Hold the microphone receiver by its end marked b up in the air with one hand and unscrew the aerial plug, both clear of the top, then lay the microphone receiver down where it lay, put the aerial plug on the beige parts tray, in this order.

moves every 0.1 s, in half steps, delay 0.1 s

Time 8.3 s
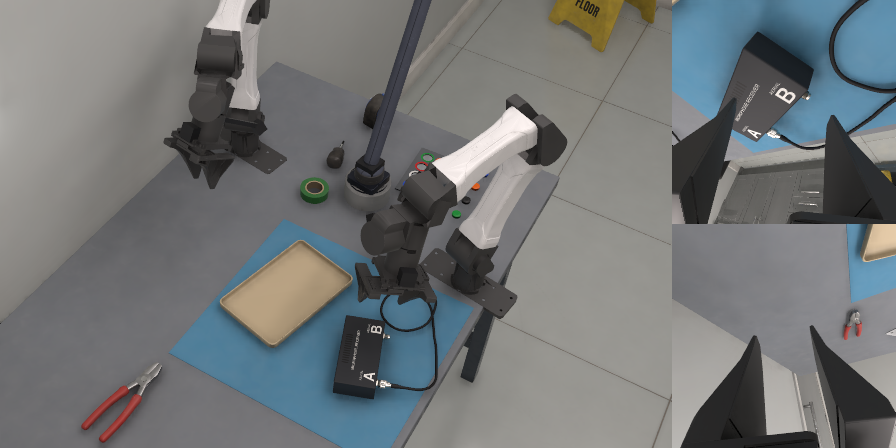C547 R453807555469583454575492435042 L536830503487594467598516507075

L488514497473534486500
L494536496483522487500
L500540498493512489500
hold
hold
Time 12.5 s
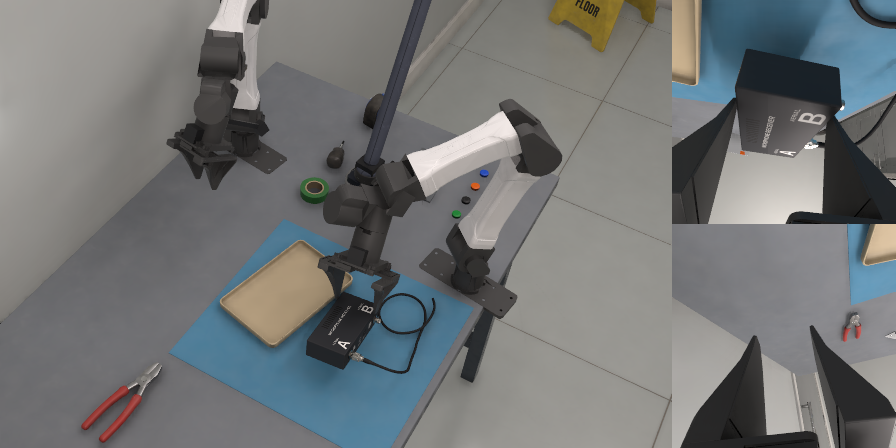C547 R456807555467583454577495436042 L525831502476579443585489449074

R579474480500474522500 L449426542443558515500
R593460478500470526500 L454426548443556519500
R601452480500470528500 L458426556444554523500
R603448486498470528500 L467426561444552525500
R604448490496470528500 L475428566446550526500
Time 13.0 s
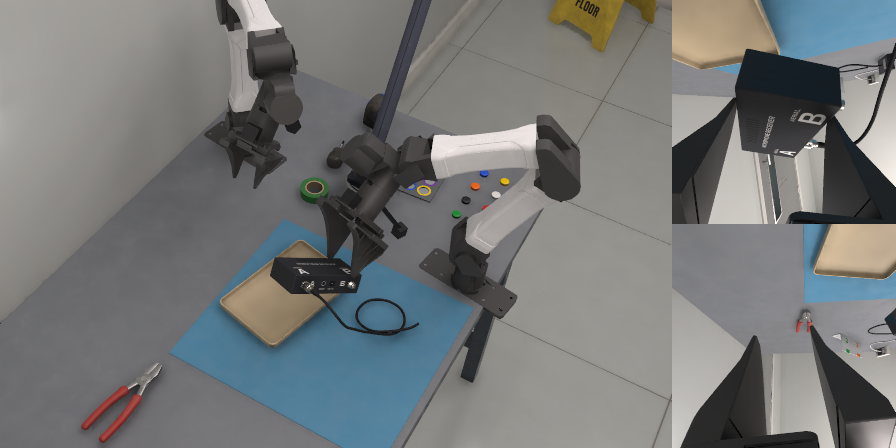C547 R477799550464576446589511456042 L518823517441555441547464419074

R600452494494472527500 L489432567450548528500
R592458495494476527500 L501436564454542528500
R579472490496482524500 L508442555462534527500
R567486485496488522500 L510448545470526526500
R543502481495496518500 L511454533478518524500
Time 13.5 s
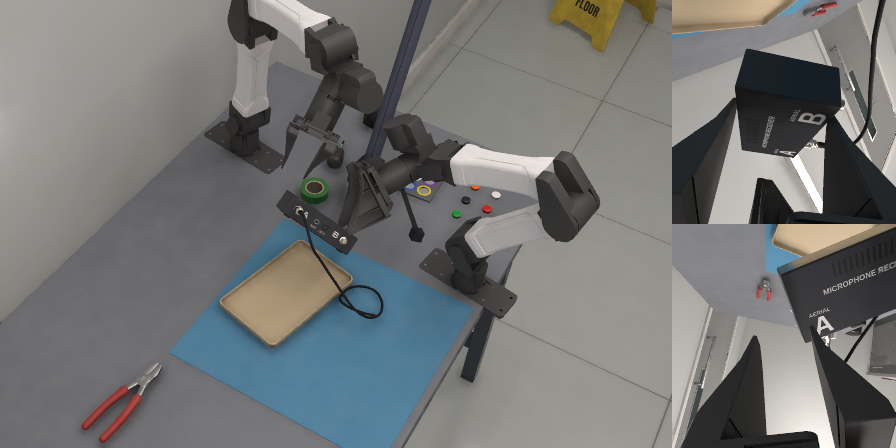C547 R497790548461566436592528473042 L518818533415533458514437423074

R520510478495500514500 L510458519486508523500
R509508485497502510500 L505460508496500520500
hold
hold
R501500492
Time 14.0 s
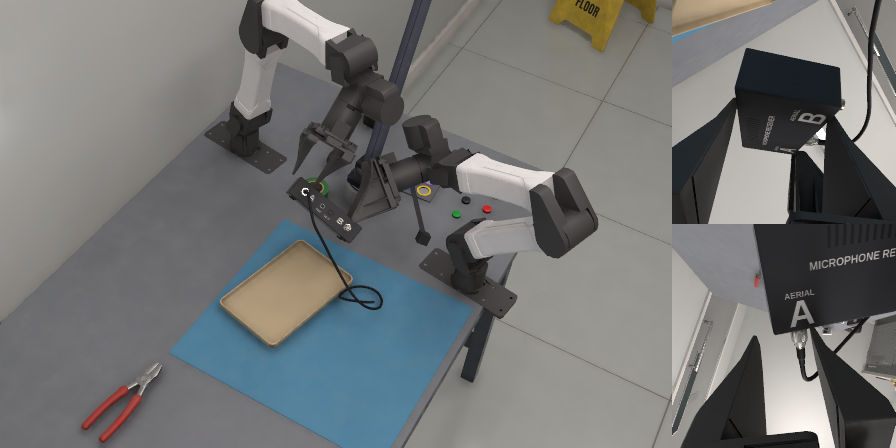C547 R503791545456561434589537474042 L521817538409525467505427432074

hold
R507500489494502502500
R513500487489506507500
R516500481483510511500
R518500476479510512500
R512508469477510512500
R505514465477512510500
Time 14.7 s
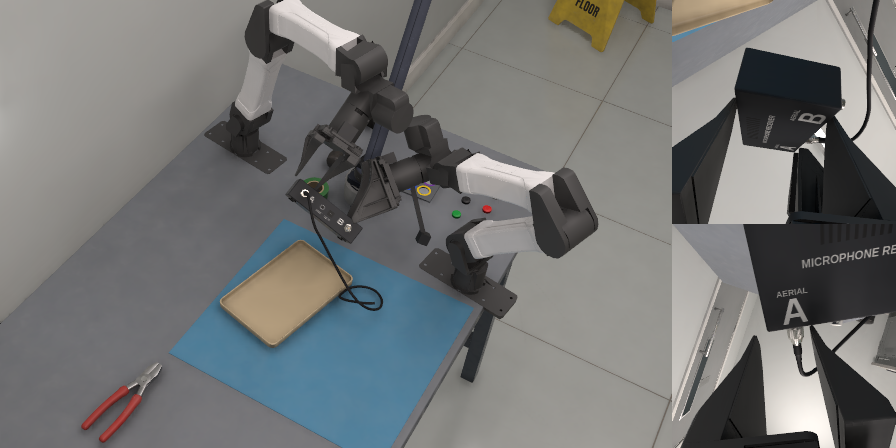C547 R504791544449553432585541468042 L521816538409524466506426433074

R493512468480508506500
R484506479488504501500
R481504487
R483500491
R488496495
